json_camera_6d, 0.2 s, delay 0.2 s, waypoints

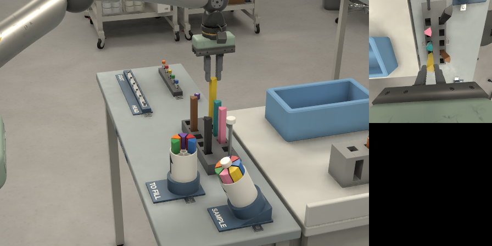R 80 -132 1645, 1 88 47, -96 14 -24, 20. Base. Camera 859, 0 -88 -47
{"arm": {"position": [0.080, -0.132, 1.645], "rotation": [0.276, 0.449, -0.850, -0.961, 0.137, -0.239], "gripper": 0.020}, "base": [0.000, 0.000, 0.000]}

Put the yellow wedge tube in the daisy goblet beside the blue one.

{"arm": {"position": [0.076, -0.213, 1.580], "rotation": [0.608, 0.373, -0.701, -0.794, 0.287, -0.535], "gripper": 0.015}, "base": [0.000, 0.000, 0.000]}
